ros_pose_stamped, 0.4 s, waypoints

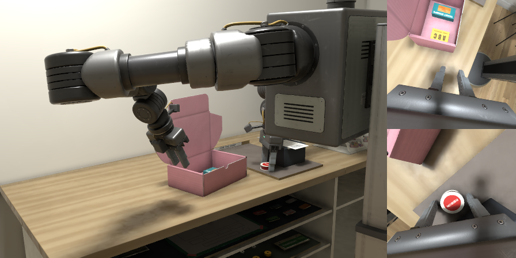R 424 -269 24, 5 7 -100, 80 -60 0, 70. L 431 163 140, 2 -50 -87, -100 -4 0, 30. Base. Camera -383 914 492, 69 -69 -23, -71 -70 -3
right_pose: {position: {x: 0.4245, y: -0.2692, z: 0.0241}, orientation: {x: -0.893, y: -0.448, z: -0.039, w: 0.019}}
right_gripper: {position: 0.0703}
left_pose: {position: {x: 0.4309, y: 0.1628, z: 0.1398}, orientation: {x: 0.698, y: -0.668, z: 0.187, w: 0.180}}
left_gripper: {position: 0.0300}
base: {forward: 0.0000, left: 0.0000, turn_left: 0.000}

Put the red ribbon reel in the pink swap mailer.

right_pose: {position: {x: 0.4241, y: -0.2692, z: 0.0271}, orientation: {x: -0.893, y: -0.448, z: -0.039, w: 0.019}}
right_gripper: {position: 0.0493}
left_pose: {position: {x: 0.4311, y: 0.1625, z: 0.1396}, orientation: {x: 0.698, y: -0.667, z: 0.187, w: 0.180}}
